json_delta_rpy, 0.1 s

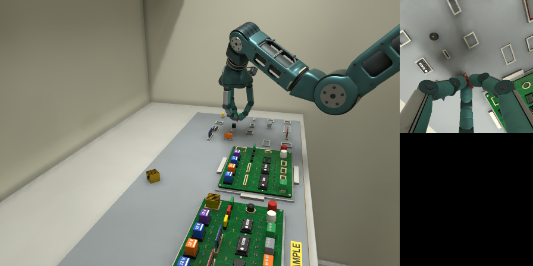R 460 -345 86, -6 1 -100, -29 96 2, 3, tips 0 -8 151, 11 6 153, -7 4 150. Base. Camera 560 524 388, 1 -92 -38, -100 -1 0

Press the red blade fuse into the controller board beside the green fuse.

{"arm": {"position": {"x": -4.0, "y": 20.0, "z": 0.9}, "rotation": {"roll": -0.1, "pitch": -0.1, "yaw": -0.3}, "grip": 0.00, "middle": {"middle_x": -1.0, "middle_y": 0.0, "middle_z": 0.0}}}
